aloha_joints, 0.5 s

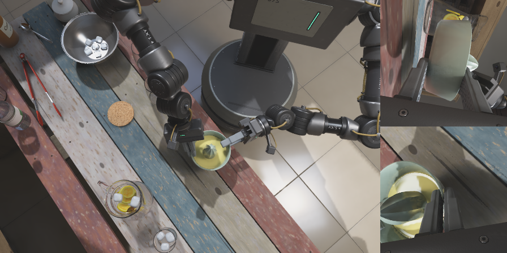R joints -53 146 49 107 -35 6 -32, 614 -194 88, 42 34 -84, 33 -92 -20, 4. L joints 61 20 -90 112 24 -37 -37, 562 -99 70, 66 -75 1, 0 1 100, 42. Torso joints 573. Camera 787 -155 1073, -25 -6 -97, -25 97 0
[1.065, 0.350, -1.568, 1.954, 0.417, -0.643, -0.652, 0.38, -0.926, 2.548, 0.853, 1.865, -0.618, 0.102, -0.559, 0.04, 0.573]

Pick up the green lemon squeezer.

[1.065, 0.350, -1.568, 1.954, 0.417, -0.641, -0.653, 0.29, -0.926, 2.547, 0.853, 1.867, -0.616, 0.101, -0.558, 0.30, 0.573]
